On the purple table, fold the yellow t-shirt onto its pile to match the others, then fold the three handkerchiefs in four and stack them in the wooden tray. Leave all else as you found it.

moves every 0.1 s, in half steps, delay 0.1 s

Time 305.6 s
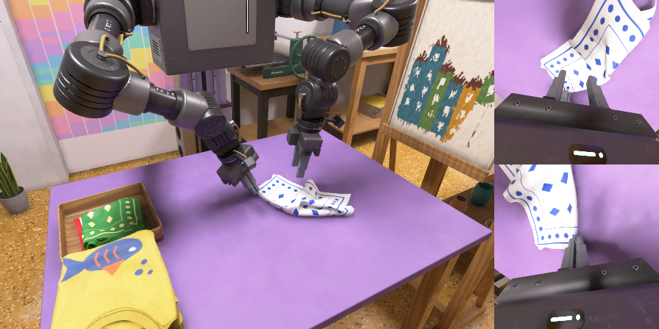C531 R505631426543590511444536426002e433539381 L533613425489599505513507401040e587523453

L494504534498466499500
L494506534496466499500e517504513
L493506535496466499500e511498509
L494506534497466498500e508500506
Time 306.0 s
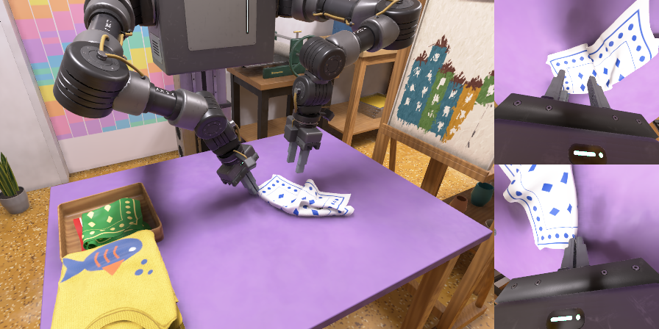C531 R505631426543590511444536426002e433539381 L532614432489599500537504407043e591526456

L492508534498466499500
L490510533498466499500
L491510531498466499503
L491512528497466498500e496502495
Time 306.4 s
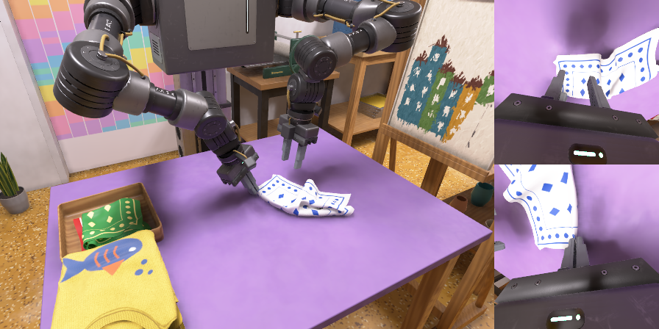C531 R505631426543590511444536426002e433539381 L531616439491599496559502419043e592527458

L489516524496468499500e489492489
L485522516498478499500e483504487
L483528509e480522490
L482530504e483526492
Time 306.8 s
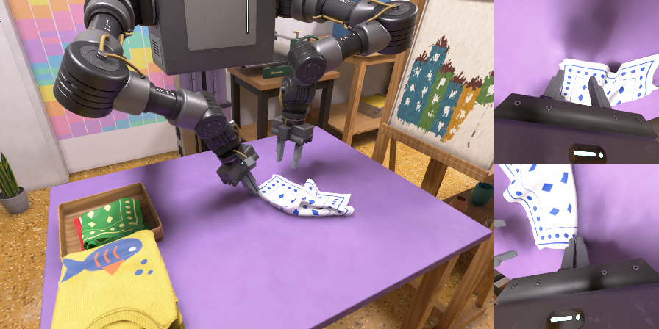C531 R505630426543590511444536426002e433539381 L528620443493599493573500432046e590528456

L486526502e486522495
L490516500e491512495
hold
R500500500 L500500500
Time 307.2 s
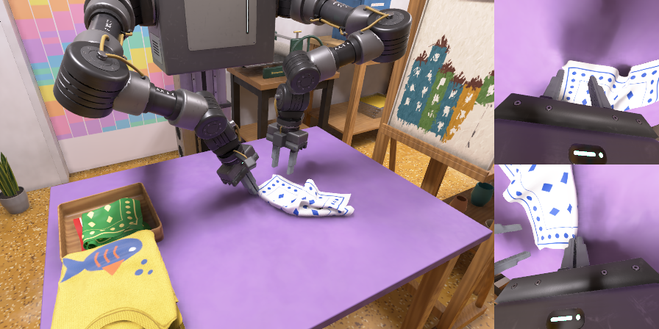C531 R505630426543590511444536426002e433539381 L525624443493599493573500432046e586532454

hold
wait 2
L497504500500498500500
L494508501
L490512500501496498500
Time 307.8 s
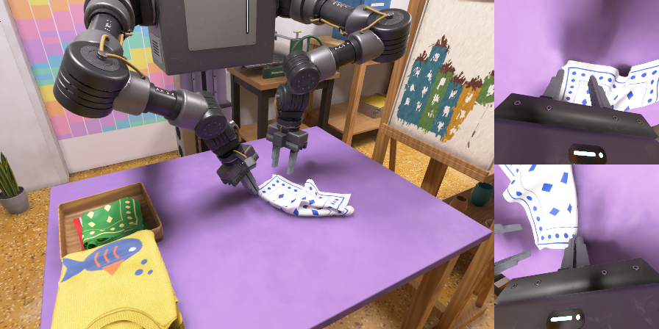C531 R505631426543590511444536426002e433539381 L525624443493599493573500432046e586532454

L490516500502496497500
L491518498502496497500
L493520500
L496520499501498498500
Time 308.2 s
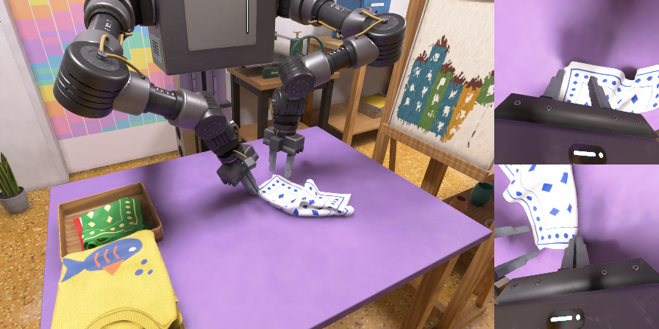C531 R505631425543590511444536426002e433539381 L524628443494600494575500434046e583535453

L497520500
L498516499
L499514502
hold
